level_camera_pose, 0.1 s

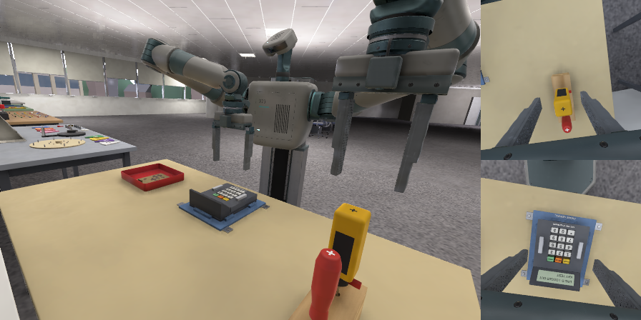R -22 216 737, 0 100 0, 78 0 -63, 128. L 198 102 319, 0 100 0, 74 0 -67, 77. Base. Camera 376, 1 27 96, 100 -5 0
R494554434500600500578500437128 L549526330500600500574500433077 B500500500

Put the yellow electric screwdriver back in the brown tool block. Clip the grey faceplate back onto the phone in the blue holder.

R494553434500600500578500437128
